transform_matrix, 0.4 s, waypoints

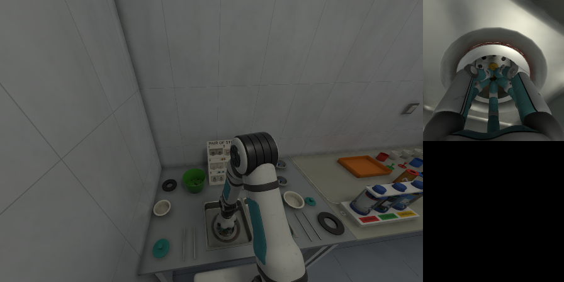R 402 47 772, -1 -1 -100, -87 49 0, 13, tips 0 -14 145, 14 -5 146, 8 11 145, -9 12 145, -15 -5 146. Base. Camera 30 176 1648, 81 -10 -57, -13 -99 0
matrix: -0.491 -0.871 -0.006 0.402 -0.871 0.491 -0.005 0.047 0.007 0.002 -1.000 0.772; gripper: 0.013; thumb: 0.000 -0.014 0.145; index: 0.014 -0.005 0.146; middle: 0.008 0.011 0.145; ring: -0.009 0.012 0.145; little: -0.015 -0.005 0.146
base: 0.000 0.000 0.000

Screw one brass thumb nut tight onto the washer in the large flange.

matrix: -0.491 -0.871 -0.003 0.402 -0.871 0.491 -0.005 0.047 0.006 0.001 -1.000 0.756; gripper: 0.000; thumb: 0.000 -0.012 0.144; index: 0.008 -0.003 0.143; middle: 0.005 0.006 0.142; ring: -0.005 0.007 0.143; little: -0.008 -0.002 0.143
